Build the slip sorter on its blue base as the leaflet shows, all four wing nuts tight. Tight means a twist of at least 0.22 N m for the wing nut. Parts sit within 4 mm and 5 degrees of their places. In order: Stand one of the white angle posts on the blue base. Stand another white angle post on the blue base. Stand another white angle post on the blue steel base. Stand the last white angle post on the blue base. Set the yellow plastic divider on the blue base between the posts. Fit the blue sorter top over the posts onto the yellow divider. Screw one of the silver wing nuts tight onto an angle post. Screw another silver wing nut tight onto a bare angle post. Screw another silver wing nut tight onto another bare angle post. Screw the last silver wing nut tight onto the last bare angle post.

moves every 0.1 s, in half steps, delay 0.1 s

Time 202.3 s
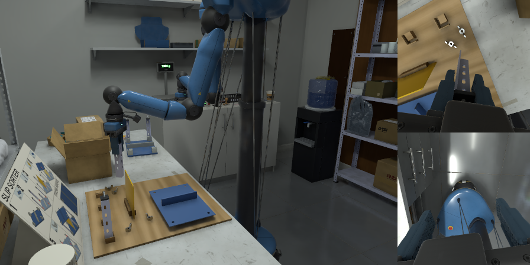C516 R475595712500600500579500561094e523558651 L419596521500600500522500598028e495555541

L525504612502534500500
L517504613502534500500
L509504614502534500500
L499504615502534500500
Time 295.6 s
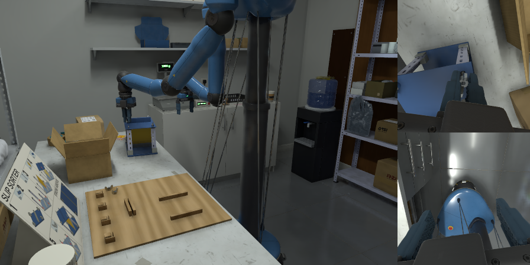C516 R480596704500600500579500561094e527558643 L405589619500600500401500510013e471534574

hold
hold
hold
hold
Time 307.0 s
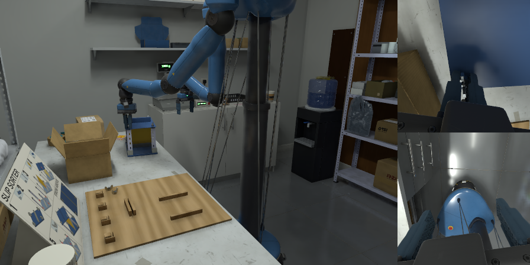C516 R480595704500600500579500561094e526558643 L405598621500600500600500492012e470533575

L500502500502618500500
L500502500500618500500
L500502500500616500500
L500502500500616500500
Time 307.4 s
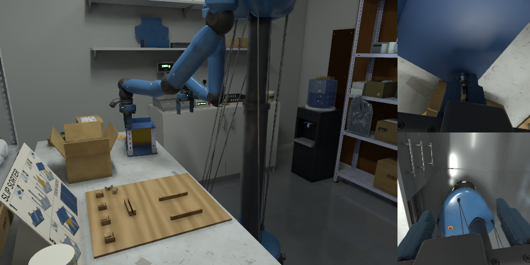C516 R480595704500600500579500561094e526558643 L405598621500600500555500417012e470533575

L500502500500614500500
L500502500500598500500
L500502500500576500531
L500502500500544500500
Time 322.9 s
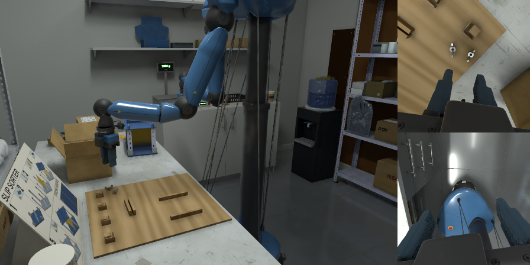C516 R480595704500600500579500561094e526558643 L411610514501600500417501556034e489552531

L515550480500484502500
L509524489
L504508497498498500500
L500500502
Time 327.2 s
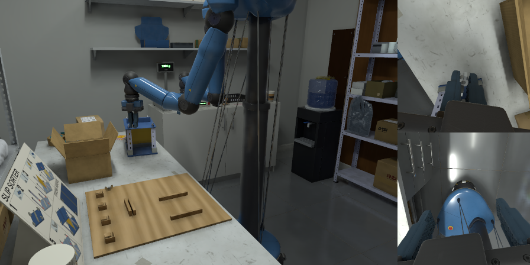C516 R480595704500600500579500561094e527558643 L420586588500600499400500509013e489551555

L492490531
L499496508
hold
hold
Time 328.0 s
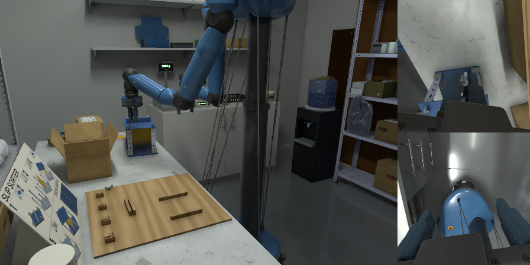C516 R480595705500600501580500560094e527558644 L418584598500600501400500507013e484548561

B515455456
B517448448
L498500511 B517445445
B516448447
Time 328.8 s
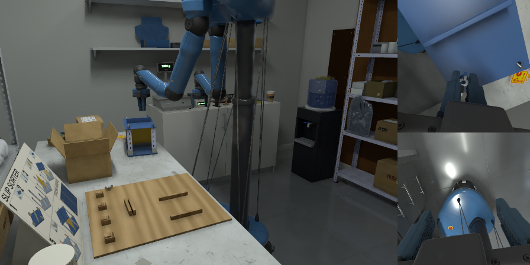C516 R505596759500600500593500536094e533558686 L416584673500600499406500533013e470548618

hold
hold
hold
hold
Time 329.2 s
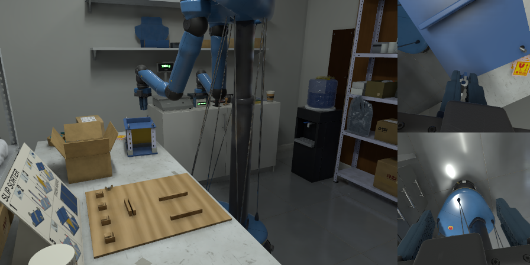C516 R507595761500600500594500534094e534558689 L416584677500600500406500535013e469548621

hold
hold
hold
hold
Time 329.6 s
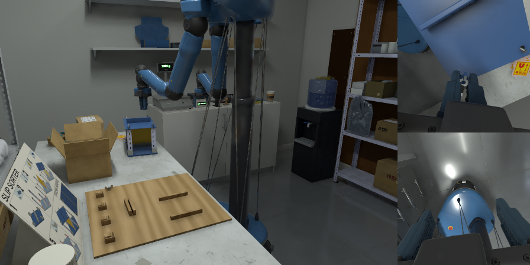C516 R507596762500600500594500534094e534558689 L417584677500600500406500535013e469548621

hold
L508508507
L516518519
L517520523
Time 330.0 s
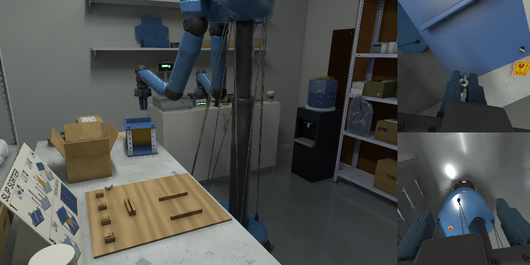C516 R507595761500600500594500535094e534558689 L417584677500600500406500535013e470548621

L514516520
L508510512
hold
hold
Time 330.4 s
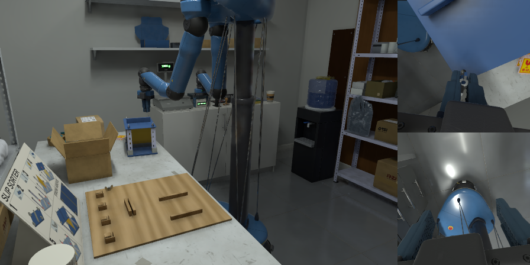C516 R507596761500600500594500534094e534558689 L420588682500600500406500535013e471548623

hold
hold
hold
L501500502
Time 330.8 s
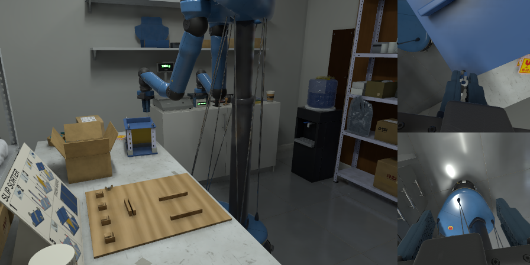C516 R507595761500600500594500535094e534558689 L420588681500600500406500535013e471548623

L501500502
L501498502
hold
hold
hold
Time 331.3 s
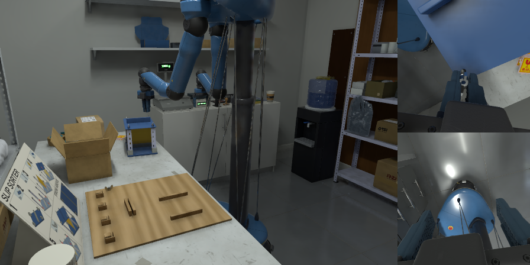C516 R507595761500600500594500535094e534558689 L420588682500600500406500535013e471548623

L504508503500494500500
L506518508500488500500
L506520508500490500500
L503518505500492500500
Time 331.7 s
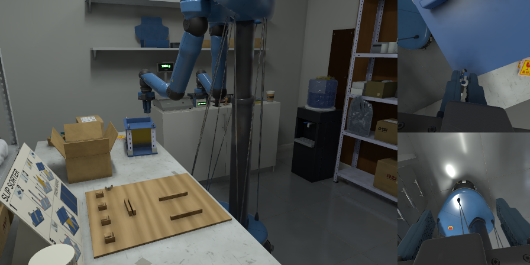C516 R507595761500600500594500535094e534558689 L421591683500600500405500530013e471548623

L501514502500488500500
L500508500500478500500
L500506500500462500500
L500506500500448500500
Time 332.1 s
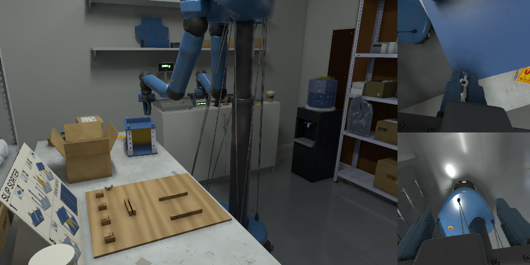C516 R507595761500600500594500535094e534558689 L421593683500600500401500516013e471548623

L500504500500438500500
L500502500500434500500
L500502500500436500500
L500504500500444500500
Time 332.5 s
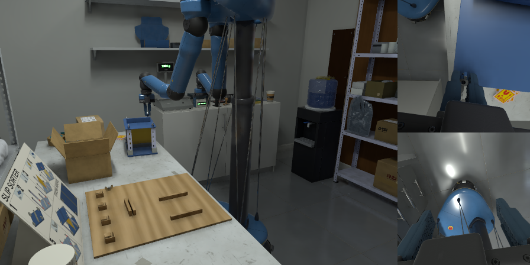C516 R507595761500600500594500535094e534558689 L421594683500600500405500469013e471548623

L502502499500468500500
L502500499500490500500
hold
hold
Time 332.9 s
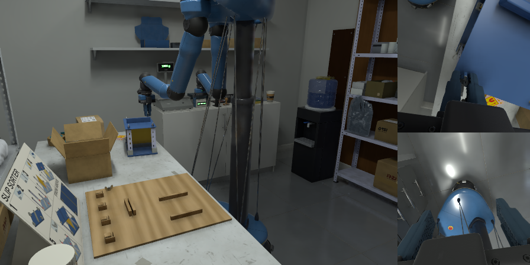C516 R507595761500600500594500535094e534558689 L421595683500600500413500450013e472548623

L500508500
L500516500500504500500
L500512500500530500500
L500504500501562502500
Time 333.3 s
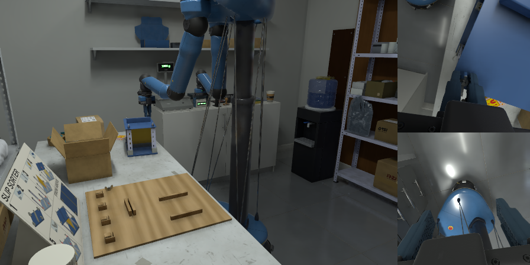C516 R507595761500600500594500535094e534558689 L421597683500600500411500454013e472548623

L502504499501590502500
L502504499500608500500
L499504498500616500500
L499504498500618500500
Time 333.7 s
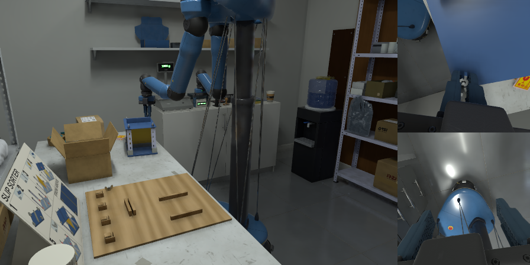C516 R507595761500600500594500535094e534558689 L421597683500600500403500523013e472548623

L502504499498618501500
L502504499498620501500
L501504497500620500500
L501504497500618500500
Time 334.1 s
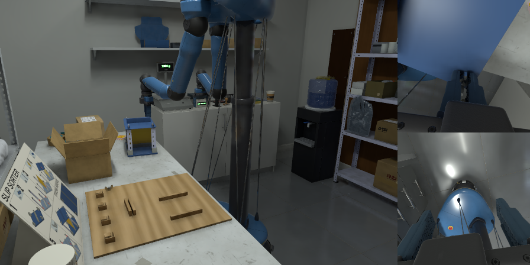C516 R507595761500600500594500535094e534558689 L421597683500600500457499590013e472549622

L501504497498618501500
L501504497498620501500
L499504498497620499500
L499504498497618499500
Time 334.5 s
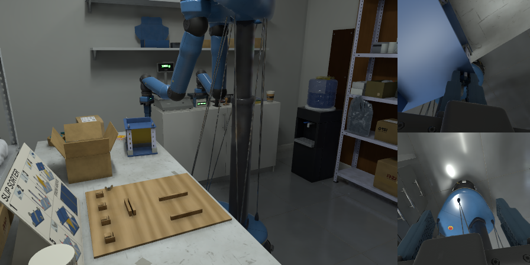C516 R507595761500600500594500535094e534558689 L421597683499600501544500590013e472549622

L501504497500618500500
L501504497500618500500
L499504498498618501500
L499504498498620501500
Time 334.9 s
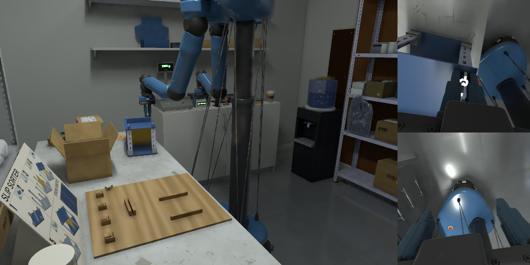C516 R507595761500600500594500535094e534558689 L421597683500600501597500522013e472549622

L499504498500618500500
L499504498500618500500
L500504500498620501500
L500504500498620501500
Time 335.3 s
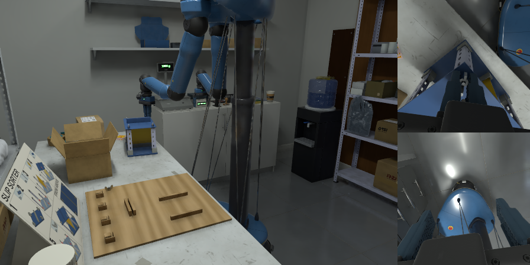C516 R507595761500600500594500535094e534558689 L421597683500600501578501438013e472549622

L499504498500618500500
L499504498500618500500
L502504499498618501500
L502504499498614501500
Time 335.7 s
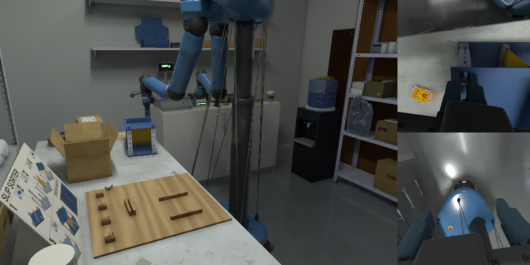C516 R507595761500600500594500535094e534558689 L421597683500600501500501400013e472549622

L499504498500600500500
L499504498500578500530
L502504499500544500500
hold
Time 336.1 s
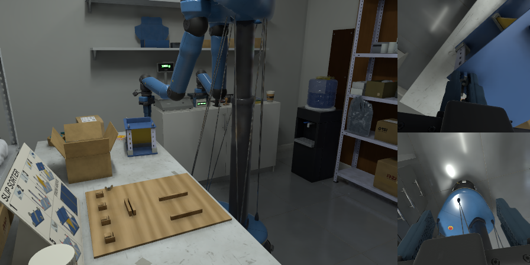C516 R507595761500600500594500535094e534558689 L421597683500600501438500421013e472549622

hold
hold
L500498500500502500500
hold
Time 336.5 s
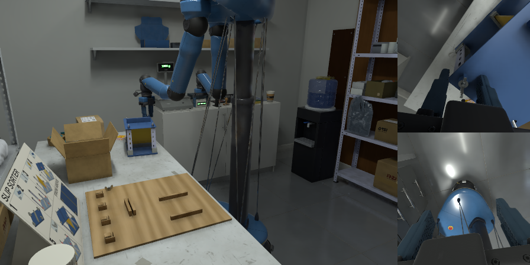C516 R507595761500600500594500535094e534558689 L421598683500600500436500423043e472549622

hold
hold
L500500500500468500500
L500500500500434500500
L500500500500410500500
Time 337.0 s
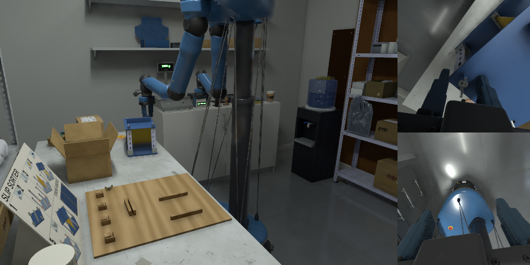C516 R507595761500600500594500535094e534558689 L421598683500600500443500417043e472549622

L500500500500394500500
L500498500499384498500
L502498499499382498500
L501500497500384500500
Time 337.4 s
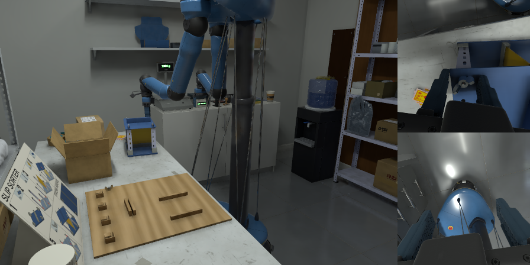C516 R507595761500600500594500535094e534558689 L421597683500600500517500402043e472549622

L499500498500384500500
L500498500500382500500
L500498500500382500500
L500500500500384500500
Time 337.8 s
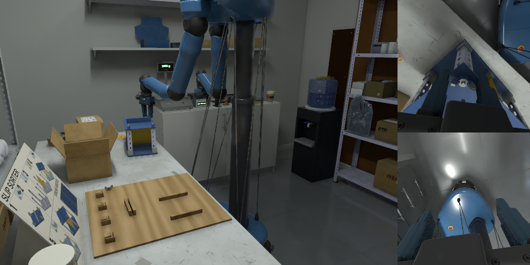C516 R507595761500600500594500535094e534558689 L421597683500600500588500452043e472549622

L500500500500384500500
L500500500499382498500
L500500500499382498500
L500498500500384500500
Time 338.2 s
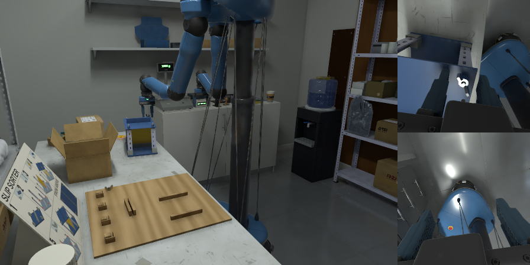C516 R507595761500600500594500535094e534558689 L421597683500600500592500539043e472549622

L502498499500384500500
L502500499500382500500
L500500500500382500500
L500500500500384500500
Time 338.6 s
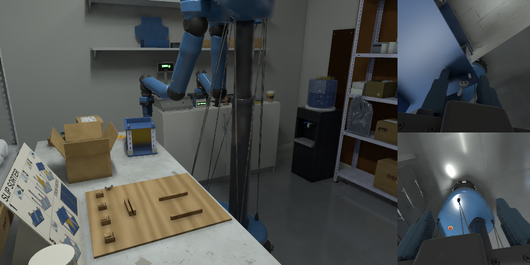C516 R507595761500600500594500535094e534558689 L421597683500600500527500596043e472549622

L500500500500384500500
L500500500500382500500
L500498500500382500500
L500498500500384500500
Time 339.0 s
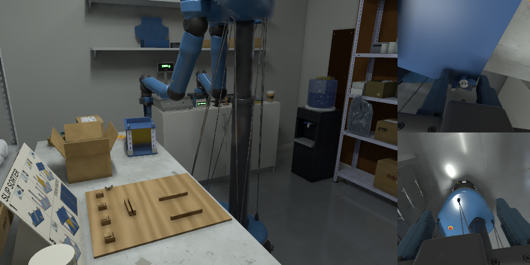C516 R507595761500600500594500535094e534558689 L421597683500600500442500581043e472549622

L500500500500384500500
L500500500500382500500
L500498500500386500500
L500498500500402500500
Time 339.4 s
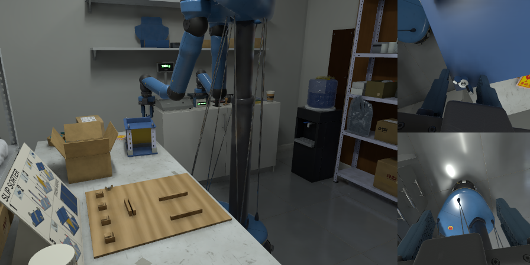C516 R507595761500600500594500535094e534558689 L421597683500600500400500506043e472548623

L502500499500424500460
L502500499500458500460
L500500500500486500460
hold
